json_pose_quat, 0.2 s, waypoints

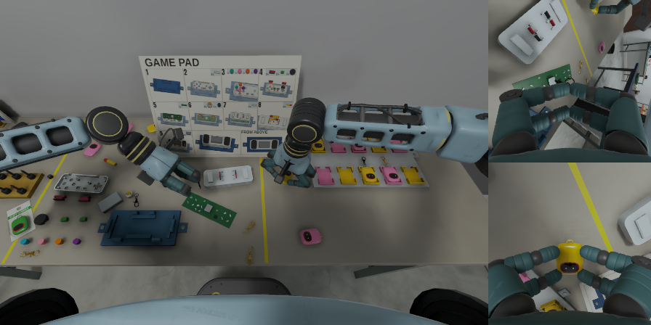R 416 -113 808, 1 3 -100, 51 86 3, 23, tips 18 -19 107, 19 20 107, -19 18 107, -19 -18 107. L 345 113 871, -26 -67 -70, -44 -56 70, 0, tips 19 6 109, 19 -7 108, -19 -6 109, -19 6 109. Base. Head 0 56. Camera 125 1 1318, 56 0 -83, 0 -100 0
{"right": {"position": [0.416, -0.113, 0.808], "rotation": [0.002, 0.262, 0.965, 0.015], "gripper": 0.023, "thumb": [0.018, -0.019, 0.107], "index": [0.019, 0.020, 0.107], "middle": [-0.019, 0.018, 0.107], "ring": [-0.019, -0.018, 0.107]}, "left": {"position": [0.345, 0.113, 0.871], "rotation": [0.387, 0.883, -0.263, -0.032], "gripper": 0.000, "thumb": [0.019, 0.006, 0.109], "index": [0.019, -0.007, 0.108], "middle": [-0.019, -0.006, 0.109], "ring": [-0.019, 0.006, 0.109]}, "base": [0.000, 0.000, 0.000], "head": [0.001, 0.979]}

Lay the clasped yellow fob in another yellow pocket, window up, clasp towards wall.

{"right": {"position": [0.414, -0.101, 0.860], "rotation": [0.015, 0.252, 0.963, 0.096], "gripper": 0.008, "thumb": [0.019, -0.009, 0.101], "index": [0.019, 0.004, 0.096], "middle": [-0.019, 0.003, 0.096], "ring": [-0.019, -0.003, 0.096]}, "left": {"position": [0.345, 0.114, 0.871], "rotation": [0.385, 0.884, -0.265, -0.031], "thumb": [0.019, 0.005, 0.107], "index": [0.019, -0.004, 0.106], "middle": [-0.019, -0.003, 0.106], "ring": [-0.019, 0.003, 0.107]}, "head": [-0.001, 0.977]}
